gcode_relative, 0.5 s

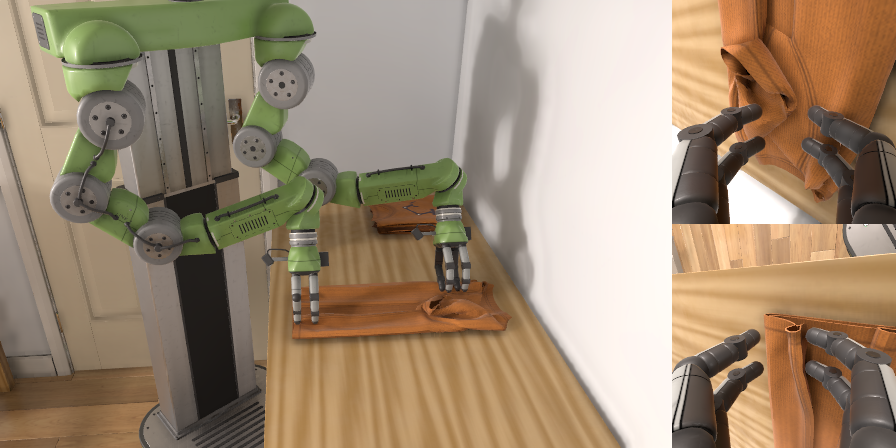R 326 46 818, 37 -27 -89, -71 53 -46, 43, tips 18 -30 146, 18 29 146, -18 30 146, -18 -30 146. L 467 368 824, 44 -32 -84, -67 50 -55, 42, tips 18 30 146, 18 -29 147, -18 -27 146, -18 27 146. Base. Camera 1112 -545 1554, -67 58 -46, 65 76 0

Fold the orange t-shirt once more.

T1 G91 G1 X-3.1 Y2.9 Z21.9 A3.4 B4.9 C0.2 S40.4
T1 M100 (middle) 0.0 -1.3 -0.4
T1 M100 (ring) 0.0 1.2 -0.1
T2 G91 G1 X-7.6 Y5.4 Z29.1 A3.8 B4.6 C0.3 S40.2
